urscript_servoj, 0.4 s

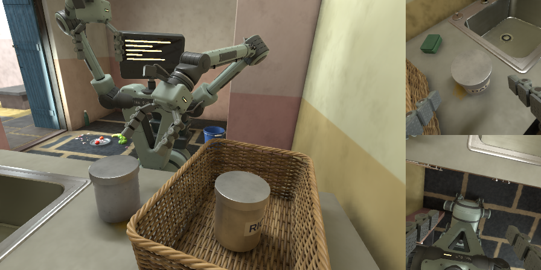R joints 160 11 -118 70 -24 107 -127, 407 -13 299, 0 0 -100, 0 -100 0, 116. L joints -18 136 26 102 -44 38 -4, 630 220 139, 61 -35 -71, -50 -87 0, 116. Torso joints 254. Camera 1040 441 346, -91 -18 -37, -20 98 4
servoj([2.7887, 0.1851, -2.0566, 1.2305, -0.4156, 1.8733, -2.2234]) # right
rq_move(0) # right
servoj([-0.3066, 2.3785, 0.4535, 1.7884, -0.7697, 0.6558, -0.0703]) # left
rq_move(0) # left
set_torso([0.254])

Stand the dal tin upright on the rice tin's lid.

servoj([2.7892, 0.1848, -2.0562, 1.2292, -0.4153, 1.8746, -2.2235]) # right
servoj([-0.4859, 2.4051, 0.5224, 1.7613, -0.8826, 0.5546, 0.0078]) # left
